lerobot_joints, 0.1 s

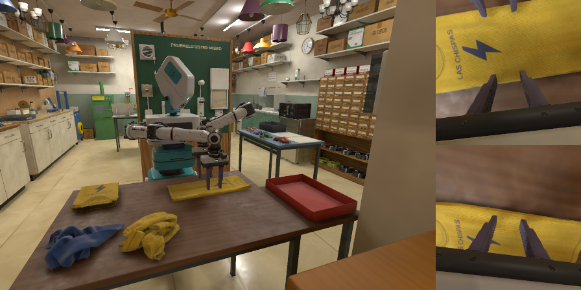R joints 97 -16 -98 45 -74 89 62, 488 114 844, -7 0 -100, -4 -100 0, 51. L joints 120 35 -114 138 87 -70 99, 339 121 843, 25 -1 -97, -4 -100 0, 51. Torso joints 251. Base. Camera 1429 -247 1306, -90 36 -24, 37 93 0
{"right_j1.pos": 97.2, "right_j2.pos": -15.9, "right_j3.pos": -98.3, "right_j4.pos": 45.2, "right_j5.pos": -74.3, "right_j6.pos": 89.5, "right_j7.pos": 62.2, "right_grip.pos": 40, "left_j1.pos": 119.9, "left_j2.pos": 35.0, "left_j3.pos": -114.4, "left_j4.pos": 138.3, "left_j5.pos": 87.0, "left_j6.pos": -69.9, "left_j7.pos": 98.7, "left_grip.pos": 40, "t1.pos": 251.3, "forward.pos": 0.0, "left.pos": 0.0, "turn_left.pos": 0.0}

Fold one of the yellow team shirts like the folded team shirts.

{"right_j1.pos": 95.8, "right_j2.pos": -15.6, "right_j3.pos": -99.0, "right_j4.pos": 45.8, "right_j5.pos": -75.0, "right_j6.pos": 88.1, "right_j7.pos": 62.4, "right_grip.pos": 40, "left_j1.pos": 117.9, "left_j2.pos": 34.1, "left_j3.pos": -115.8, "left_j4.pos": 138.4, "left_j5.pos": 83.7, "left_j6.pos": -69.2, "left_j7.pos": 100.4, "left_grip.pos": 40, "t1.pos": 251.3, "forward.pos": 0.0, "left.pos": 0.0, "turn_left.pos": 0.0}
